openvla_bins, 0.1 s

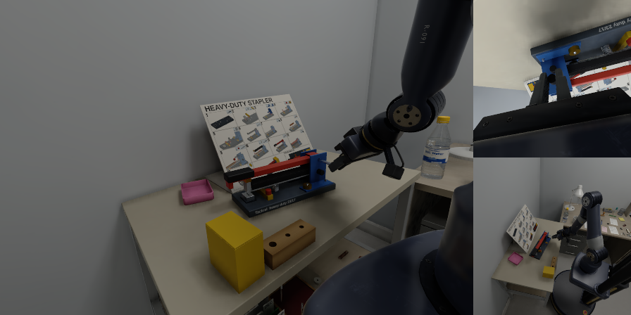R 264 22 578, -24 49 84, -91 20 -37, 14. Camera 318, -8 -95 -31

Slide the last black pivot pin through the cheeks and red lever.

127 128 129 128 128 128 0
